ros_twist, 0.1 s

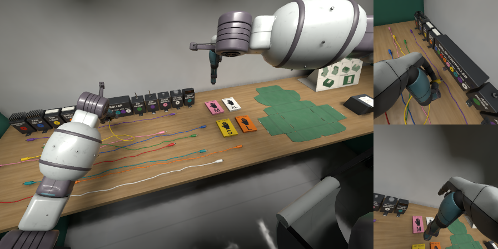R 663 -412 369, 29 -19 -94, 77 -53 35, 85, tips 21 -14 152, 22 129 153, 9 54 93. L 851 62 108, 35 -47 -81, -45 -84 30, 0, tips 25 -44 133, 27 -70 135, 8 -56 79. Base. Head -27 47. Camera 180 -36 656, 61 -31 -73, -45 -89 0

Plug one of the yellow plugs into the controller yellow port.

right_twist: {linear: {x: 0.000, y: 0.000, z: 0.000}, angular: {x: 0.00, y: 0.00, z: 0.00}}
right_gripper: {position: 0.086}
right_thumb: {thumb_x: 0.000, thumb_y: 0.000, thumb_z: 0.000}
right_index: {index_x: 0.000, index_y: 0.000, index_z: 0.000}
right_middle: {middle_x: 0.000, middle_y: 0.000, middle_z: 0.000}
left_twist: {linear: {x: 0.096, y: 0.069, z: -0.153}, angular: {x: -0.11, y: 0.29, z: 0.61}}
left_gripper: {position: 0.000}
left_thumb: {thumb_x: 0.004, thumb_y: -0.009, thumb_z: -0.004}
left_index: {index_x: 0.000, index_y: 0.000, index_z: 0.000}
left_middle: {middle_x: 0.000, middle_y: 0.000, middle_z: 0.000}
cmd_vel: {linear: {x: 0.000, y: 0.000}, angular: {z: 0.00}}
head: {pan: 0.00, tilt: 0.00}
